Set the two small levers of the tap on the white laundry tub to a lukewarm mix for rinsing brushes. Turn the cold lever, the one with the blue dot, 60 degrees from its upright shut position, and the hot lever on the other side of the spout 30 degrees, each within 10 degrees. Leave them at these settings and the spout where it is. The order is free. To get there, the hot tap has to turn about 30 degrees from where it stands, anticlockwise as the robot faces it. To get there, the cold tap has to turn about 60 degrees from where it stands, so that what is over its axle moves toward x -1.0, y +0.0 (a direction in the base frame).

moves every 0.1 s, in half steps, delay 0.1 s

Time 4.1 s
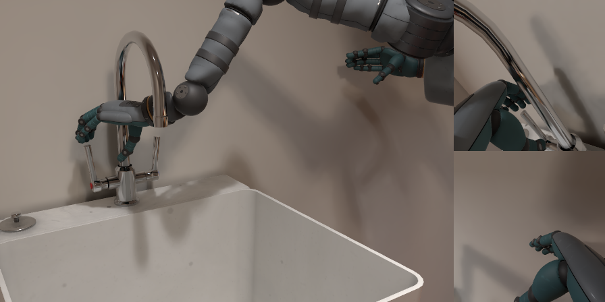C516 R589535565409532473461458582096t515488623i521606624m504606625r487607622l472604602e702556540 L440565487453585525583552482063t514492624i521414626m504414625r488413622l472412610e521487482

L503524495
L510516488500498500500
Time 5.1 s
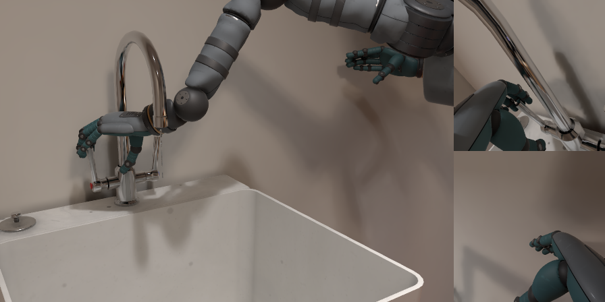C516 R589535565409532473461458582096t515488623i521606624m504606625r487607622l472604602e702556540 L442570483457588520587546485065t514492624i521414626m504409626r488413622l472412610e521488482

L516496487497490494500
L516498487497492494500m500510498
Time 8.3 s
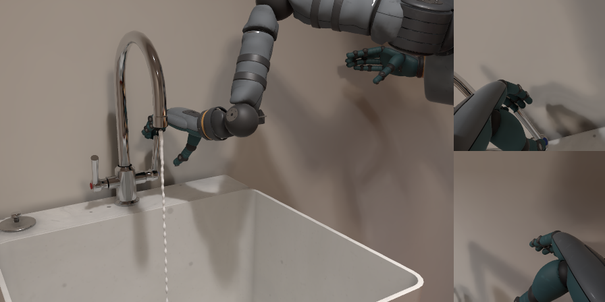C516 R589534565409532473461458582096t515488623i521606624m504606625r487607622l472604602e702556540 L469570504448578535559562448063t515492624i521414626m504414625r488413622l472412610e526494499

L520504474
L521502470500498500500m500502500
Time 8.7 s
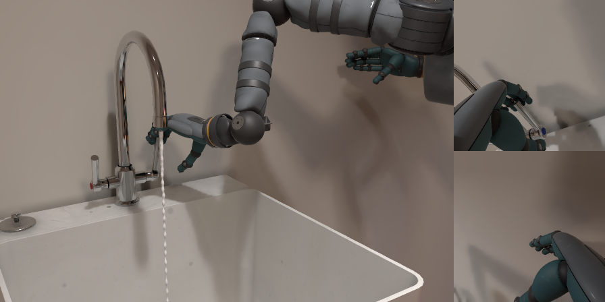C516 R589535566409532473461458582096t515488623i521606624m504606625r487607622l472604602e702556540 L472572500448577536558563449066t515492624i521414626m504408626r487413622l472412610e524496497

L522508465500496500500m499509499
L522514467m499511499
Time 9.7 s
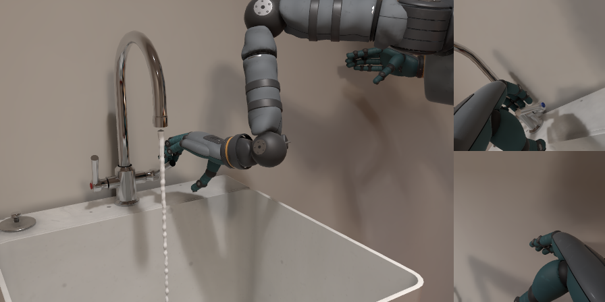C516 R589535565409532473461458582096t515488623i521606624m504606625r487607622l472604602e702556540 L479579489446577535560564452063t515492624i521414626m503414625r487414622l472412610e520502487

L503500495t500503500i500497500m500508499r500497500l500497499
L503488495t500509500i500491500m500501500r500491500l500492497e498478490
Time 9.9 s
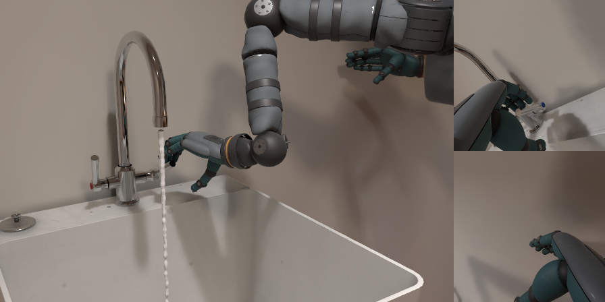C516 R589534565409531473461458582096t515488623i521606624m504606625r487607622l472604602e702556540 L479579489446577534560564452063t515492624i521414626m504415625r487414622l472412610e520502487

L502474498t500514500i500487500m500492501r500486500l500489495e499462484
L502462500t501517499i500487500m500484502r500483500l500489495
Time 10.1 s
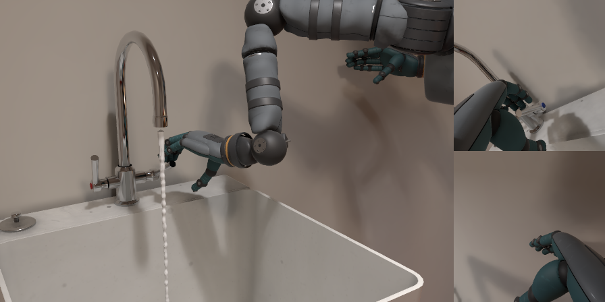C516 R589534565409531473461458582096t515488623i521606624m504606625r487607622l472604602e702555540 L479578489446577534560563451066t514495624i521411626m504417625r487410622l472409609e520500486

L507454505i500491499m500480500l500491495
L523446514i500493498m500486499e514442501
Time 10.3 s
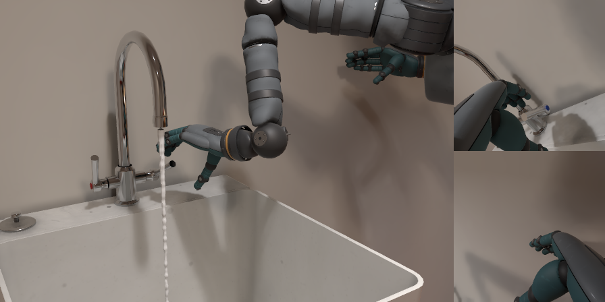C516 R589535565409532473461458582096t515488623i521606624m504606625r487607622l472604602e702555540 L479574488446577534561563452086t515506624i521401626m504408626r487400622l472401605e520495485

L540440519i500496499m500492499e518428486
L550442517l501500500e518428478
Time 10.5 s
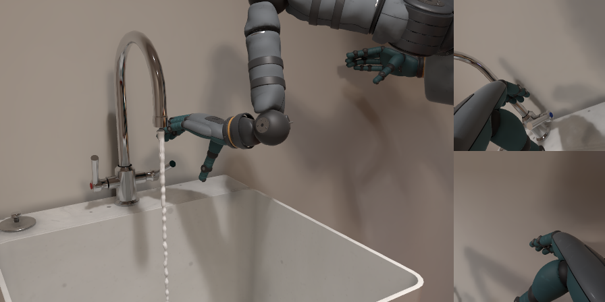C516 R589535565409532473461458582096t515488623i521606624m504606625r487607622l472604602e702556540 L481568490446577534561563452096t515511623i521397625m504397626r487394622l472397603e522489485

L552448517l500501501e520436476
L543462514e518456488
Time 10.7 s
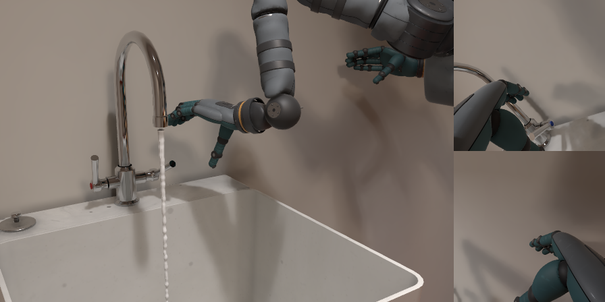C516 R589534565409531473461458582096t515488623i521606624m504606625r487607622l472604602e702556540 L487561492446577533561563452096t515512623i521394624m504394625r487394622l472396602e524481483

L530474511l500499500
L515486505l500499499
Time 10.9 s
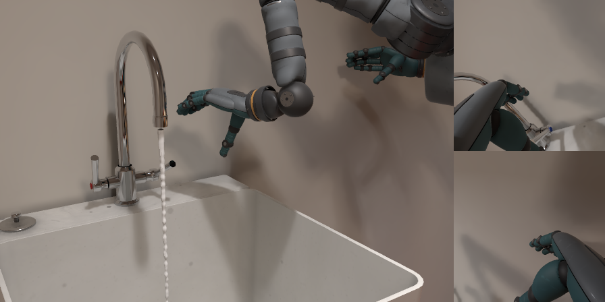C516 R589534565409531473461458582096t515488623i521606624m504606625r487607622l472604602e702556540 L492557494446577534561563452096t515512623i521394624m504394625r487394622l472397603e526475482

hold
hold
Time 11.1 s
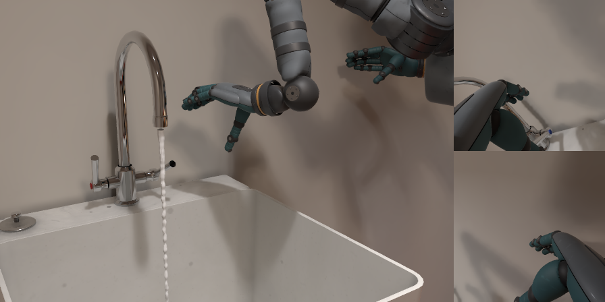C516 R589534565409531473461458582096t515488623i521606624m504606625r487607622l472604602e702556540 L493555494446577533561563452096t515512623i521394624m504394625r487394622l472397603e527474482

hold
hold
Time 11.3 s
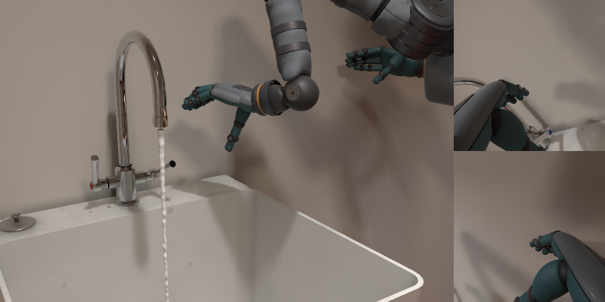C516 R589534565409531473461458582096t515488623i521606624m504606625r487607622l472604602e702556540 L493555494446577534561563452096t515512623i521394624m504394625r487394622l473399604e527474482

hold
L502500500
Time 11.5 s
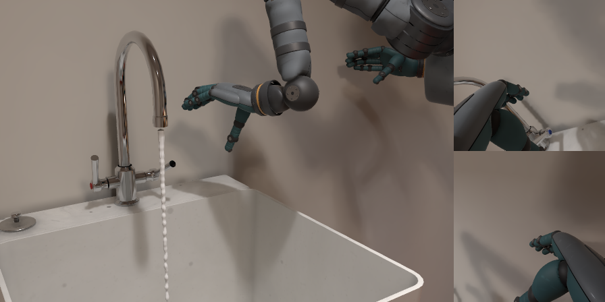C516 R589534565409532473461458582096t515488623i521606624m504606625r487607622l472604602e702556540 L493555494446577534561563452096t515512623i521394624m504394625r487394622l473399604e527474482

hold
hold
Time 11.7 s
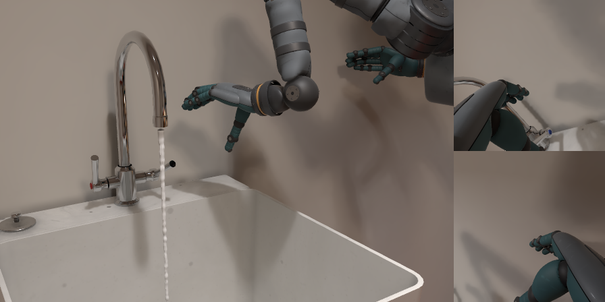C516 R589534565409531473461458582096t515488623i521606624m504606625r487607622l472604602e702556540 L493555494446577534561563452096t515512623i521394624m504394625r487394622l473399604e527474482

hold
hold
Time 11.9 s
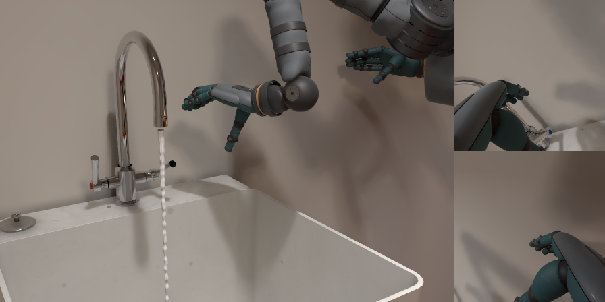C516 R589534565409531473461458582096t515488623i521606624m504606625r487607622l472604602e702556540 L493556495446577534561563452096t515512623i521394624m504394625r487394622l473399604e527474482

hold
hold
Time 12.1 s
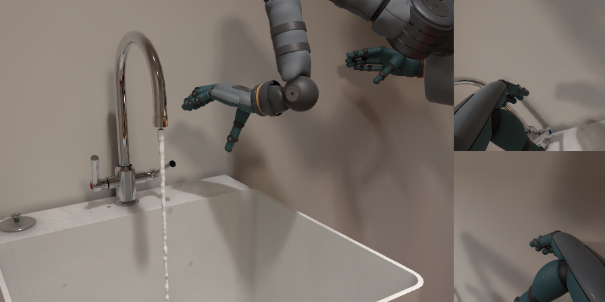C516 R589534565409531473461458582096t515488623i521606624m504606625r487607622l472604602e702556540 L493556494446577534561563452096t515512623i521394624m504394625r487394622l473399604e527474482

hold
hold
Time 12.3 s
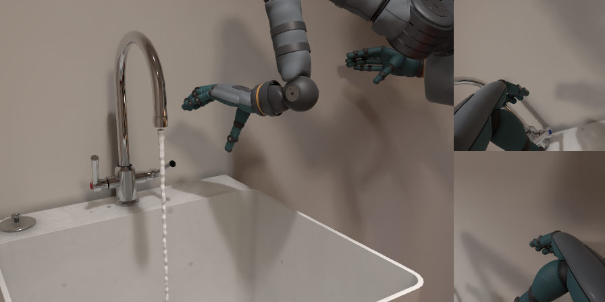C516 R589534565409531473461458582096t515488623i521606624m504606625r487607622l472604602e702556540 L493556494446577534561563452096t515512623i521394624m504394625r487394622l473399604e527474482

hold
hold
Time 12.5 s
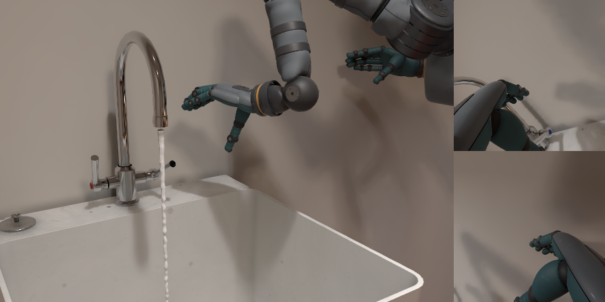C516 R589534565409532473461458582096t515488623i521606624m504606625r487607622l472604602e702556540 L493556494446577534561563452096t515512623i521394624m504394625r487394622l473399604e527474482

hold
hold
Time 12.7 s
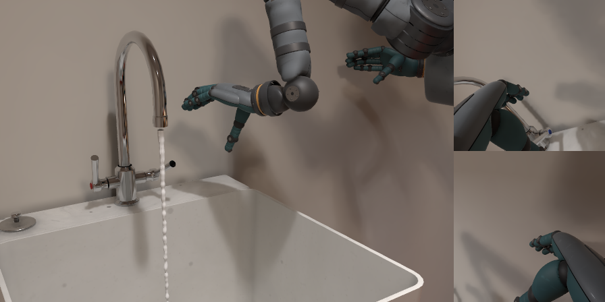C516 R589534565409532473461458582096t515488623i521606624m504606625r487607622l472604602e702556540 L493556494446577534561563452096t515512623i521394624m504394625r487394622l473399604e527474482

done
